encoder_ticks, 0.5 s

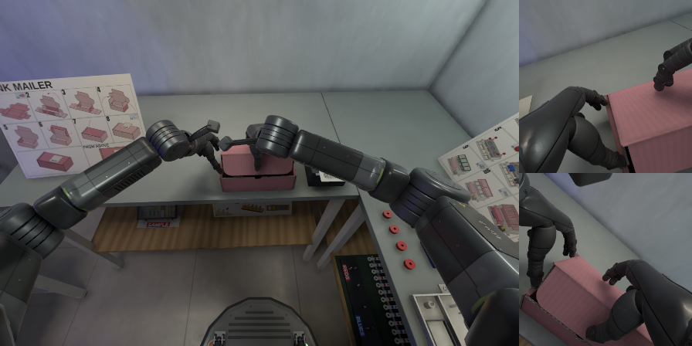R joints 63 19 -70 99 26 -77 62, 530 15 908, 13 8 -99, 97 19 14, 80, tips 15 -3 124, 23 92 126, 6 92 125, -10 40 66, -21 39 59. L joints 52 39 -59 98 40 -61 68, 551 128 867, 2 -38 -92, -99 -13 3, 87, tips 16 5 124, 23 -98 126, 6 -97 126, -10 -40 66, -22 -39 60. Torso joints 299. Base. Head 0 50. Camera 83 1 1384, 62 0 -79, 0 -100 0
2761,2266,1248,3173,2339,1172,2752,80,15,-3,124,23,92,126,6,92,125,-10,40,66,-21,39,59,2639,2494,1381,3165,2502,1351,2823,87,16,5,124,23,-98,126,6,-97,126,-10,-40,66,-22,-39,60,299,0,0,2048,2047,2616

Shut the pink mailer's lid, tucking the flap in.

2745,2267,1240,3156,2307,1207,2755,62,14,6,125,24,92,126,6,92,125,-10,40,66,-21,39,59,2625,2493,1374,3165,2473,1365,2830,71,7,-6,125,23,-95,126,6,-97,126,-10,-40,65,-21,-39,60,299,0,0,2048,2045,2615
